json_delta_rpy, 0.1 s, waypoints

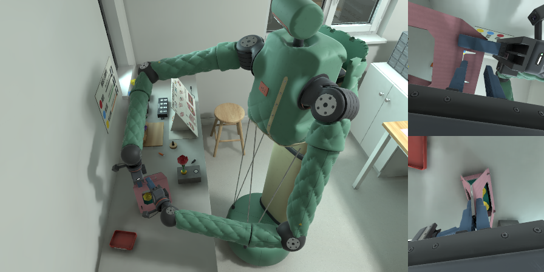R 758 -160 182, 0 0 -100, -17 -99 0, 4. L 721 -123 210, 5 -100 2, 0 2 100, 32. Base. Camera 883 675 1244, -36 -62 -69, -86 51 -1

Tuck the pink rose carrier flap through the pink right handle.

{"right": {"position": {"x": -0.2, "y": -0.2, "z": -2.0}, "rotation": {"roll": -0.3, "pitch": 0.0, "yaw": 0.0}, "grip": 0.05}, "left": {"position": {"x": -1.2, "y": -6.2, "z": -0.2}, "rotation": {"roll": 0.3, "pitch": 0.0, "yaw": 0.1}}, "base": {"forward": 0.1, "left": 0.1, "turn_left": 0.0}}
